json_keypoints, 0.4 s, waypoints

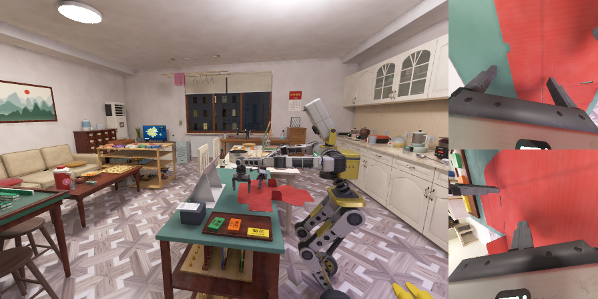R 483 13 820, 6 68 -73, 26 -72 -64, 0. L 603 94 821, -3 1 -100, -97 23 3, 105. Base. Camera 395 1356 1353, 25 -95 -18, -97 -25 -1
{"right": {"points": [475.7, -67.8, 907.7, 480.0, 20.5, 825.9, 485.2, 6.1, 813.1]}, "left": {"points": [607.0, 93.7, 940.5, 542.5, 108.4, 822.5, 664.2, 80.3, 818.6]}, "base": [0.0, 0.0, 0.000]}

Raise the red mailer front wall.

{"right": {"points": [475.1, -67.7, 908.0, 479.6, 20.6, 826.3, 484.7, 6.2, 813.4]}, "left": {"points": [606.4, 94.1, 940.9, 542.1, 108.4, 822.7, 663.8, 80.5, 819.1]}, "base": [-7.0, -0.1, 0.010]}
